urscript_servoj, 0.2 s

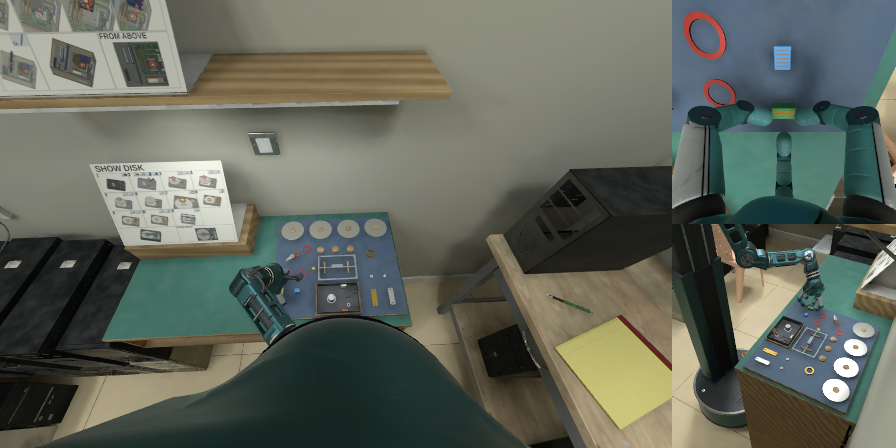R joints -49 12 79 -38 -77 -106, 385 253 888, 0 0 -100, -94 35 0, 28, tips 0 -24 137, 20 11 137, -18 10 137. Torso joints 845. Base. Head 7 54. Camera 102 9 1730, 58 7 -81, 12 -99 0
servoj([-0.8599, 0.2050, 1.3703, -0.6671, -1.3490, -1.8484])
rq_move(207)
set_thumb([0.000, -0.024, 0.137])
set_index([0.020, 0.011, 0.137])
set_middle([-0.018, 0.010, 0.137])
set_torso([0.845])
set_base([0.000, 0.000, 0.0000])
set_head([0.1218, 0.9430])

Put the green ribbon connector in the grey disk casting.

servoj([-0.8601, 0.2038, 1.3815, -0.6657, -1.3568, -1.8545])
rq_move(210)
set_thumb([0.000, -0.023, 0.136])
set_index([0.017, 0.010, 0.136])
set_middle([-0.016, 0.010, 0.135])
set_base([0.000, 0.000, -0.0005])
